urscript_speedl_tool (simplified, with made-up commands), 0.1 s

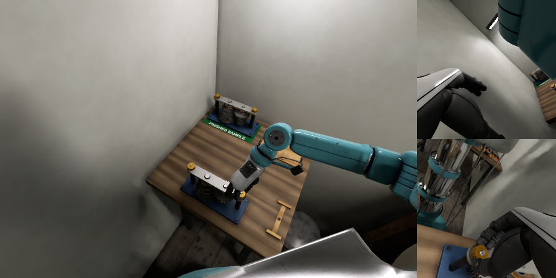R 101 572 261, 1 100 0, -86 1 -52, 23, tips 15 25 124, 24 60 126, 6 66 125. L -377 221 -73, 9 84 54, -21 54 -82, 96, tips 15 12 123, 21 -106 124, 4 -106 125. Base. Head -16 50. Camera 708, 0 76 65, 100 0 0

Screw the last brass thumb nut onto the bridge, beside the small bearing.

right: speedl(in_tool([0.000, 0.000, 0.000, 0.00, 0.00, 0.00]), a=5)
right: rq_move(243)
right: set_thumb([0.000, 0.000, 0.000])
right: set_index([0.000, 0.000, 0.000])
right: set_middle([0.000, 0.000, 0.000])
left: speedl(in_tool([0.000, 0.000, 0.000, 0.00, 0.00, 0.00]), a=5)
left: rq_move(0)
left: set_thumb([0.000, 0.000, 0.000])
left: set_index([0.000, 0.000, 0.000])
left: set_middle([0.000, 0.000, 0.000])
set_base([0.000, 0.000, 0.00])
set_head([0.00, 0.00])
